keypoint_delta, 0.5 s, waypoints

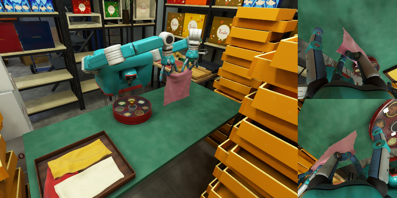R 137 376 906, 17 99 2, -69 10 72, 0, tips 0 6 119, 75 0 122, 0 17 121, -76 0 122. L 292 372 1023, 2 100 -2, 61 -2 -79, 0, tips 0 1 123, 75 0 122, 0 -8 127, -75 0 122. Base. Camera 648, 2 52 85, 100 -4 0

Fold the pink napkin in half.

R498506499t500518484i500500500m500470479 L498507498t500474478i501500500m500545457r500500500 B500500500
